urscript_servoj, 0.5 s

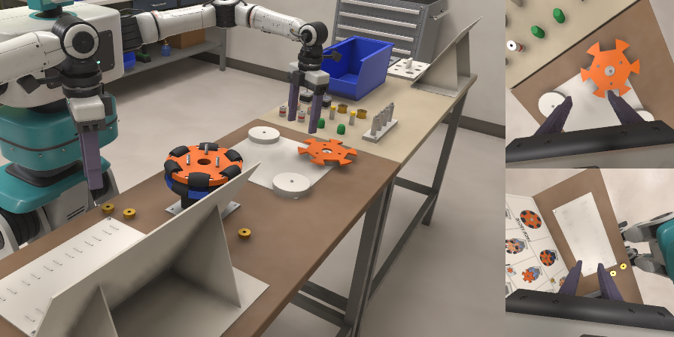R joints 105 52 -82 117 -73 102 12, 378 -211 1052, 1 1 -100, -82 57 0, 38. L joints 108 60 -112 72 -79 88 -107, 511 466 960, -1 -1 -100, 89 -46 -1, 87. Torso joints 358. Base. Camera 1008 -764 1520, -41 78 -48, 87 49 6
servoj([1.8341, 0.9120, -1.4393, 2.0454, -1.2699, 1.7866, 0.2090]) # right
rq_move(180) # right
servoj([1.8921, 1.0477, -1.9560, 1.2578, -1.3789, 1.5305, -1.8713]) # left
rq_move(82) # left
set_torso([0.358])
set_base([0.000, 0.000, 0.0000])

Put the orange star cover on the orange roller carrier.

servoj([1.8322, 1.0762, -1.4276, 2.0732, -1.2761, 1.8327, 0.0764]) # right
servoj([1.7567, 0.9203, -1.9448, 0.9383, -1.3451, 1.4578, -2.0615]) # left
set_base([0.000, 0.000, -0.0004])
